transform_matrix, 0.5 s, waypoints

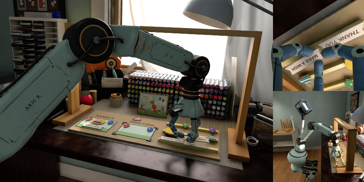R 466 -376 39, 0 -1 -100, 87 50 -1, 20, tips 0 -20 133, 13 7 131, -16 10 133. Base. Camera -275 -432 408, 91 30 -28, 32 -95 4
matrix: -0.499 0.866 -0.005 0.466 0.866 0.499 -0.006 -0.376 -0.003 -0.007 -1.000 0.039; gripper: 0.020; thumb: 0.000 -0.020 0.133; index: 0.013 0.007 0.131; middle: -0.016 0.010 0.133
base: 0.000 0.000 0.000

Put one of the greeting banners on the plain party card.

matrix: -0.499 0.867 -0.006 0.469 0.867 0.499 -0.004 -0.256 0.000 -0.007 -1.000 0.044; gripper: 0.005; thumb: 0.000 -0.014 0.129; index: 0.010 0.004 0.129; middle: -0.012 0.003 0.130
